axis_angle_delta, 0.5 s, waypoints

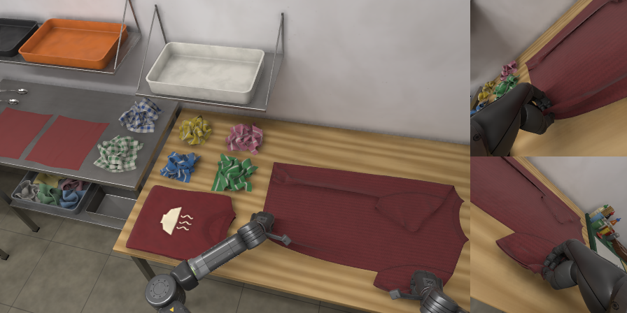R 459 -282 14, 3 0 -100, 99 -14 3, 0, tips 17 45 121, 21 59 124, 4 60 123, -12 60 122, -28 61 109. L 620 188 14, 4 -1 -100, -99 15 -4, 2, tips 16 -41 122, 21 -57 124, 4 -60 123, -12 -58 122, -27 -60 110. Base. Camera -45 80 1293, 61 17 -78, 14 -99 -10

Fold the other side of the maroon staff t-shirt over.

right position: 0.4 0.0 -0.1; rotation: 0.41 0.91 0.10 0.1; thumb: 0.1 1.1 -0.5; index: -0.1 -0.9 -0.3; middle: 0.0 -0.3 0.0; ring: 0.0 -0.3 0.0; little: 0.0 -0.3 0.0
left position: 0.3 -0.1 -0.2; rotation: 0.39 0.92 0.01 0.1; gripper: 0.0; thumb: 0.2 -1.5 -0.5; index: -0.1 0.9 -0.3; middle: 0.0 0.6 0.0; ring: 0.0 0.3 0.0; little: 0.0 0.3 0.0
base: 0.0 0.0 0.0
